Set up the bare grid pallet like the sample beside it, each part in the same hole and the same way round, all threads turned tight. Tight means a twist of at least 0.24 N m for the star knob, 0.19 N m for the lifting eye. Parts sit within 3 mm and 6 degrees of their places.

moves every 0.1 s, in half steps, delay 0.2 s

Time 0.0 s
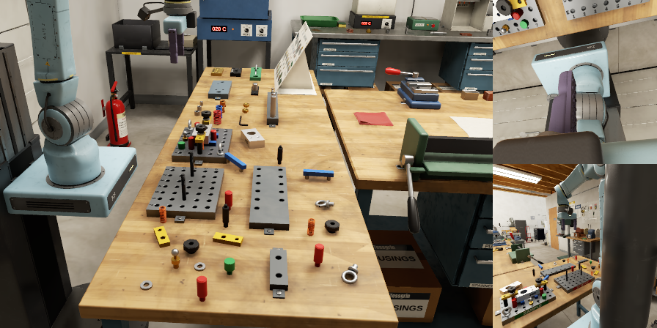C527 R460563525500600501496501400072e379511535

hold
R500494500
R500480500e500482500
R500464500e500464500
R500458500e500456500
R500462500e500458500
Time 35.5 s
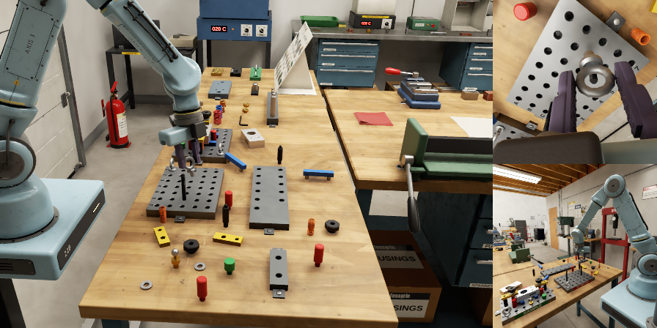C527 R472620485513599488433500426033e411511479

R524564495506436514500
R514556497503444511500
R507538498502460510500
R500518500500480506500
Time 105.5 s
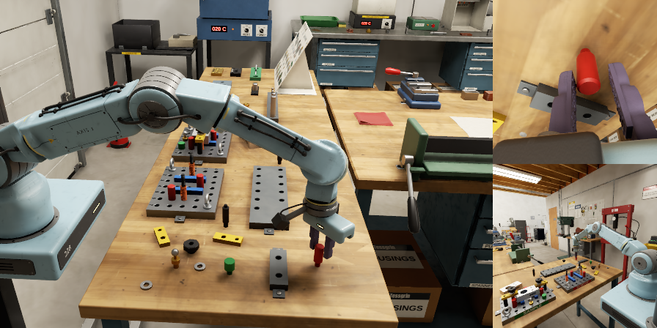C527 R540643435501600501562500421028e463564437

hold
hold
hold
R496488502500500500494
R492466506
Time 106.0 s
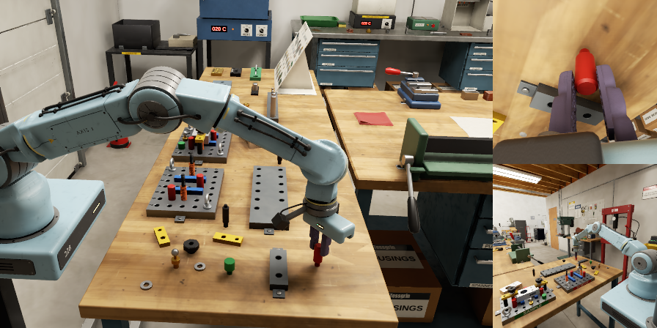C527 R540643435501600501562500421019e463564437

R480446522
R459440544
R444446560
R434452567
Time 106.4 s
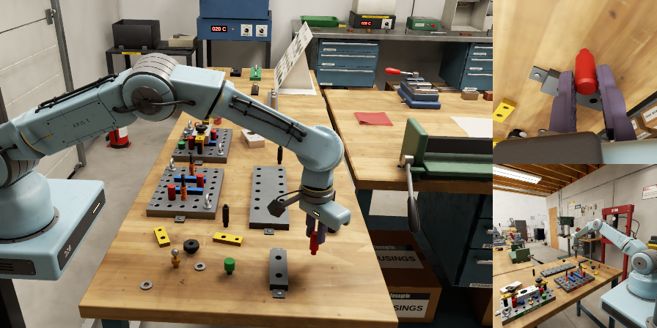C527 R537635439501600501562500421018e461558438

R430460572500500503500
R430468572
R430474572
R429474573
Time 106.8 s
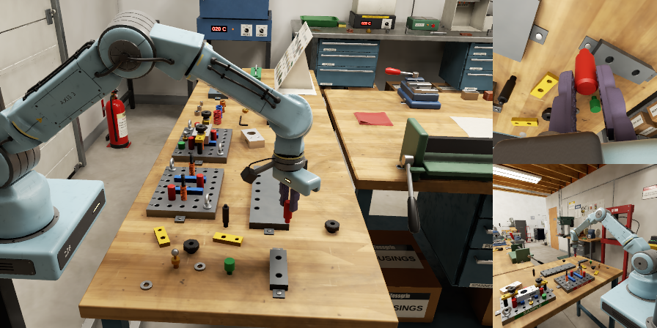C527 R523626453501600501561500421018e451541444

R427476575500500500500
R427480575e454456528
R429482573
R430484572
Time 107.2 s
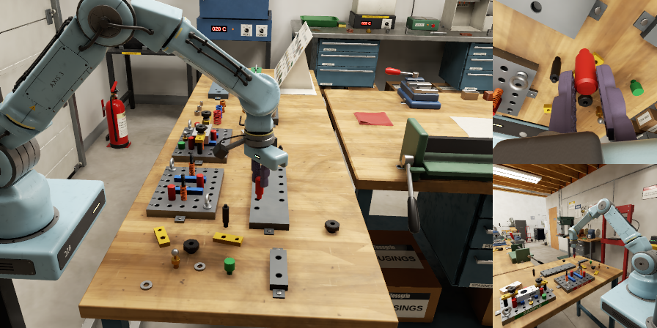C527 R507621469501600501561500421018e440528452

R429486576
R428488577
R427490575
R426492576
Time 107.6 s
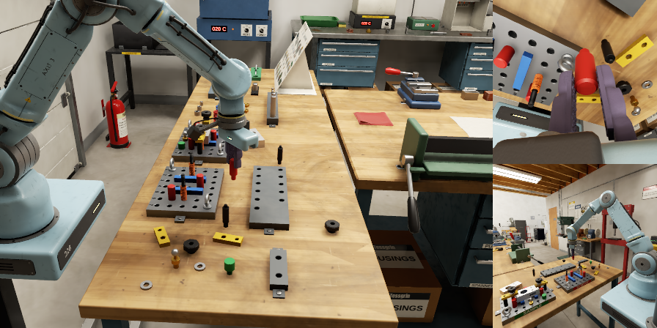C527 R490617487501600501561500421018e429519460

R427494575
R427496575
R427502575500502500500
R426508576
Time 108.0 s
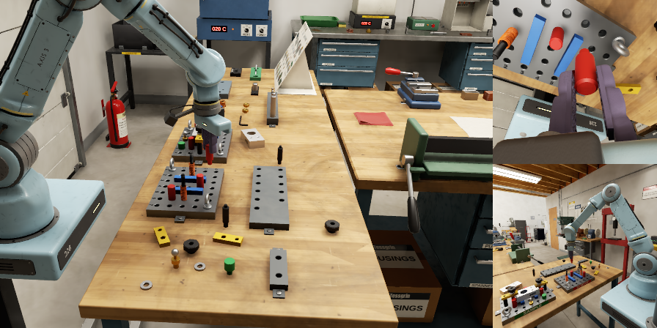C527 R476616502501600501561500421018e422515466

R427518575
R434532567
R449552551
R475570526
